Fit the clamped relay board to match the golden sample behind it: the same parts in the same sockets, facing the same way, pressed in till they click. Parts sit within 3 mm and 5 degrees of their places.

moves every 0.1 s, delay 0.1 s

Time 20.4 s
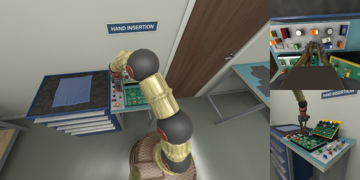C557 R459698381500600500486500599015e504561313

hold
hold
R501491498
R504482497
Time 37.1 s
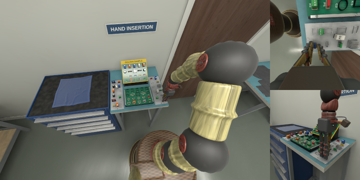C557 R560699358500600499485501599018e551545297

hold
hold
hold
hold
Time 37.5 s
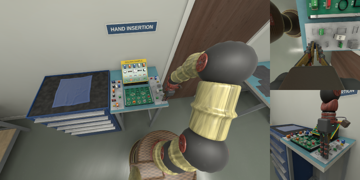C557 R560699358500600499485500599005e551545297

hold
R500491499
R498483499
R490474499
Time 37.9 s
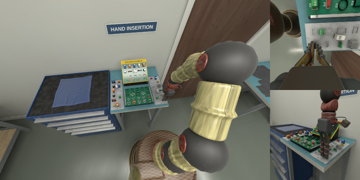C557 R560697358500600500485500599005e550543295

R479472499
R464475501
R453482502
R447490502
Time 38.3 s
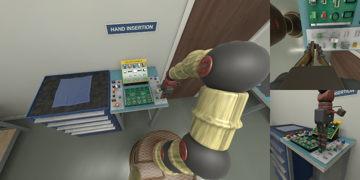C557 R549687359501600500485500599005e544539289

R446495502
R446498502
R446499502
R446501502
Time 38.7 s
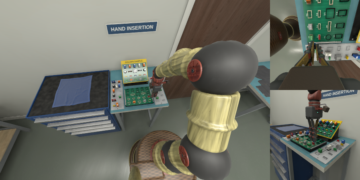C557 R528686359501600500485501599005e537540289

R447503502
R453506501
R462508501
R478510500
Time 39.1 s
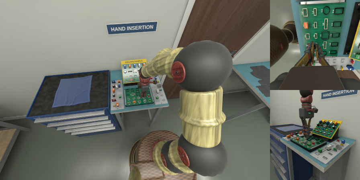C557 R508688360501600499485501599005e530542293

R491510500
R499507499
hold
hold
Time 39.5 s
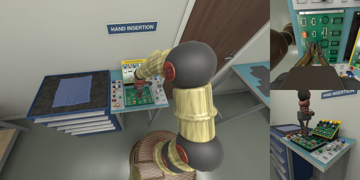C557 R504691360500600499485501599005e528543295

hold
hold
hold
hold
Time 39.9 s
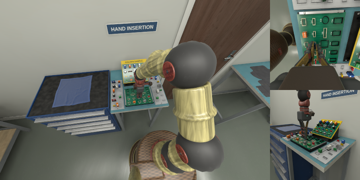C557 R504691360500600500485500599005e528543295

R502498499
hold
hold
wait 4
R502501499
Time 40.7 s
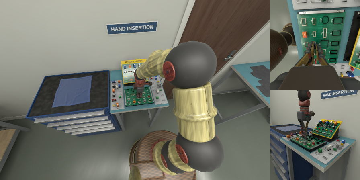C557 R504691360500600500485501599005e528543295

R502504498501500500500
R501507498
R501508498
R501509499
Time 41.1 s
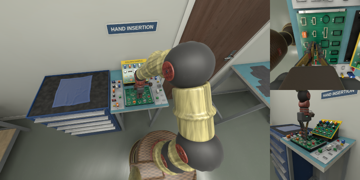C557 R504693360500600500485500599005e527544296

R501510498
hold
hold
R501502499500500500514
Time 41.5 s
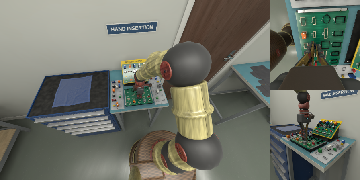C557 R504695361500600501485499599005e527545297

R501500499500500500507
R501499499
hold
hold
hold
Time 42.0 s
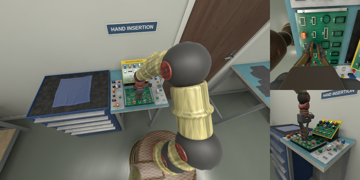C557 R504695360500600500485500599013e527545296

hold
hold
hold
R501491500
R501482499
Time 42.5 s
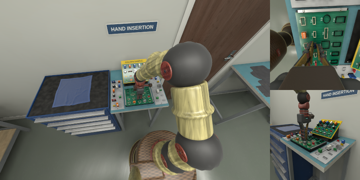C557 R504695360500600500485500599013e527544296

R502469499
R503461501500500500505
R511464516
R520475532
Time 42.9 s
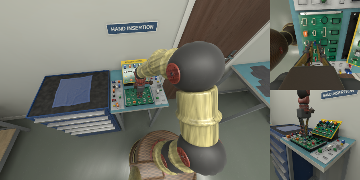C557 R504683361500600501485499599013e531540289

R527487544
R528493549499501500500
R529496548
R529497546
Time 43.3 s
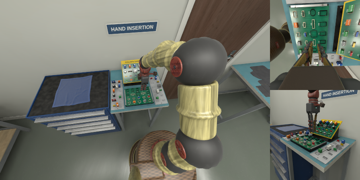C557 R514678378500600499485501599018e533544300

R529498546
R529500546
R529503547
R529506547
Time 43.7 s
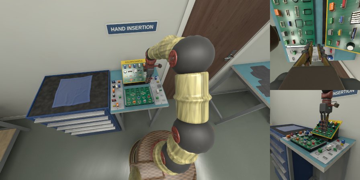C557 R525678398500600499486501599018e537550313

R527513545
R525519541
R520526531501500500500
R514528520
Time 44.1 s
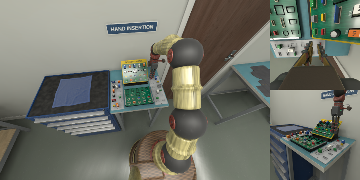C557 R535684415500600499485501599018e540561327

R507524509
R502515502
R500507498
hold
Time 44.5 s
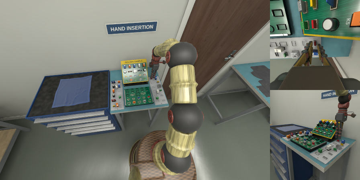C557 R537693419500600499485501599018e541566330

hold
hold
hold
hold
hold
